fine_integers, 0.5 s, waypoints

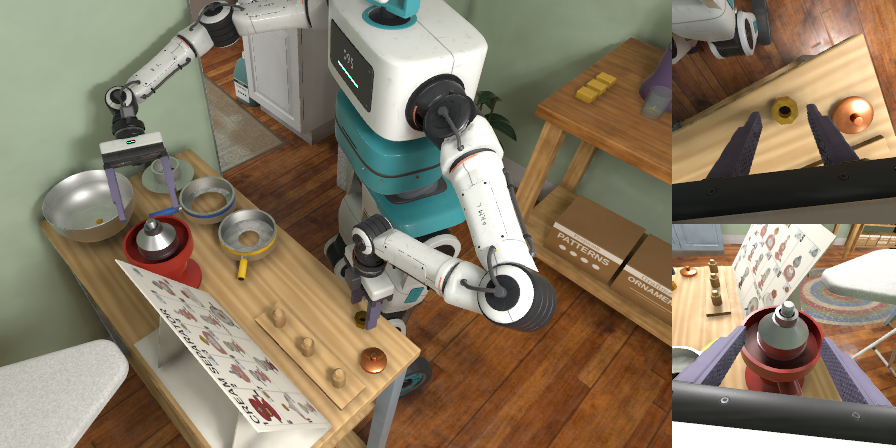R 586 -44 192, 1 87 -50, 100 -1 0, 100. L 207 274 42, 0 0 -100, -4 100 0, 61. Base. Camera 512 805 1001, -27 -61 -74, -93 37 3
58636,-4442,19175,-15905,-15753,-9256,9987,20699,27441,4228,-644,31391,10,6053,0,0,0

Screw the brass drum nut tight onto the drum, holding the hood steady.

58646,-1481,17496,-15904,-15754,-9254,9987,20693,27520,1924,-652,31430,-63,6053,-2,2,5
